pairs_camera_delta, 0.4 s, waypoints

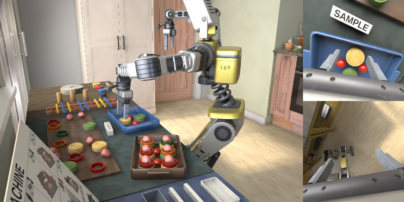R 116 -353 1737, 2 95 30, 38 -29 88, 110. L -139 62 1268, -5 96 26, -49 -25 84, 70. Base. Camera 502, -2 -95 -30

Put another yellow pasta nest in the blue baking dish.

R: position x=+0 y=+0 z=+0 | L: position x=-78 y=+27 z=-132 rotation rx=+2.9 ry=-19.3 rz=-9.9 | base forward=+0 left=+0 turn_left=+0.0
